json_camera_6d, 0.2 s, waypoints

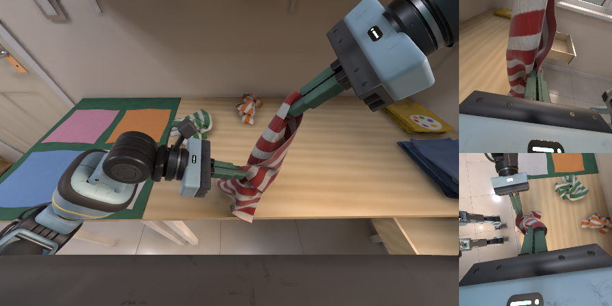R 108 -76 246, -54 36 76, -3 -91 42, 2. L 21 44 346, 91 18 37, 9 80 -59, 2. Base. Head 0 52. Camera 1306, 0 -62 -78
{"right": {"position": [0.108, -0.076, 0.246], "rotation": [-0.839, -0.206, -0.504, -0.026, -0.909, 0.416], "gripper": 0.002}, "left": {"position": [0.021, 0.044, 0.346], "rotation": [0.400, -0.572, -0.716, 0.085, 0.801, -0.592], "gripper": 0.002}, "base": [0.000, 0.000, 0.000], "head": [0.000, 0.899]}

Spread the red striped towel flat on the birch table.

{"right": {"position": [0.117, -0.077, 0.247], "rotation": [-0.849, -0.207, -0.486, -0.022, -0.905, 0.424], "gripper": 0.000}, "left": {"position": [0.006, 0.026, 0.335], "rotation": [0.501, -0.531, -0.684, 0.071, 0.813, -0.579], "gripper": 0.003}, "base": [0.000, 0.000, 0.000], "head": [-0.001, 0.899]}
